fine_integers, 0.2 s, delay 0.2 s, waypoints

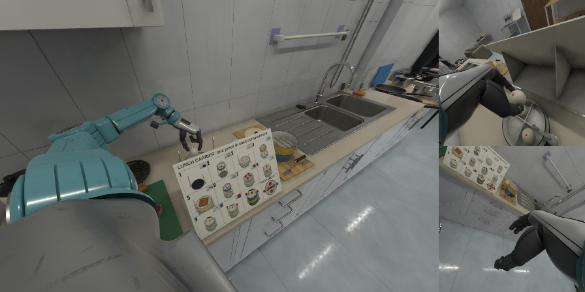R 463 -384 323, 0 0 -100, 57 82 0, 78, tips 15 0 124, 24 93 126, 6 93 126. L 355 520 186, -6 -21 -98, -75 65 -9, 20, tips 15 -21 124, 15 -69 125, 7 -43 68. Base. Head 49 40. Camera 103 64 628, 50 58 -64, 75 -66 0
46309,-38429,32334,-9391,-29946,34,7798,1531,-3,12446,2385,9278,12582,624,9312,12555,35544,51976,18650,12322,-27207,2555,2049,1486,-2089,12392,1489,-6928,12536,680,-4348,6806,0,0,0,8513,6989

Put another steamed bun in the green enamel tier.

46240,-38334,32291,-9448,-29925,1,7818,1550,3,12473,2381,9301,12579,620,9366,12555,35544,51976,11650,13466,-26784,2744,654,1503,-2461,12335,1523,-6617,12481,674,-4352,6832,-4,-14,1,8387,6994
